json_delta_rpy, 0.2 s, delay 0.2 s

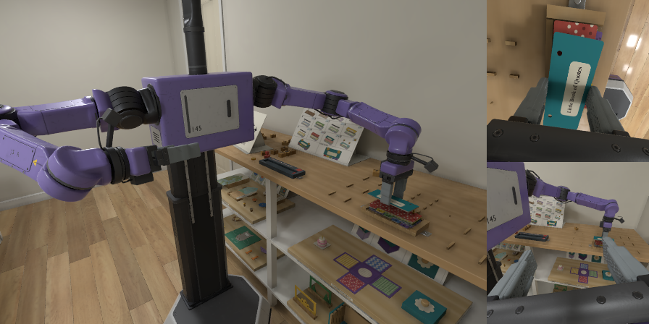R 371 -202 327, -18 98 -7, 95 19 23, 94. L 526 414 75, -1 0 -100, -6 -100 0, 55. Base. Camera 917 -387 505, -79 50 -35, 55 84 -5

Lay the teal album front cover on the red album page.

{"left": {"position": {"x": 0.3, "y": -0.4, "z": -0.2}, "rotation": {"roll": 0.1, "pitch": 0.0, "yaw": 0.3}, "grip": 0.48}}
